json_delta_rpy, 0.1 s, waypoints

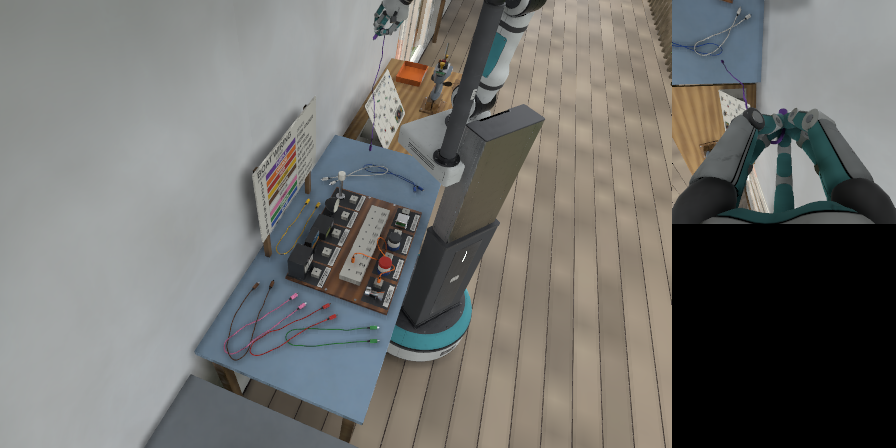R 508 101 1484, 40 30 -87, 92 -17 36, 1, tips 0 -8 144, 8 -3 144, 5 7 145, -5 8 145, -9 -3 145. Base. Camera -788 1059 2196, 55 -35 -76, -49 -87 4

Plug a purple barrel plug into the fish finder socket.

{"arm": {"position": {"x": 2.8, "y": 0.8, "z": -0.9}, "rotation": {"roll": -0.1, "pitch": -0.1, "yaw": -0.2}, "grip": 0.12, "thumb": {"thumb_x": 0.0, "thumb_y": 18.3, "thumb_z": -13.2}, "index": {"index_x": -26.1, "index_y": 9.0, "index_z": -22.1}, "middle": {"middle_x": -17.1, "middle_y": -24.0, "middle_z": -23.2}, "ring": {"ring_x": 16.0, "ring_y": -23.0, "ring_z": -23.0}, "little": {"little_x": 27.9, "little_y": 10.1, "little_z": -23.1}}, "base": {"forward": -4.1, "left": -1.2, "turn_left": 0.0}}
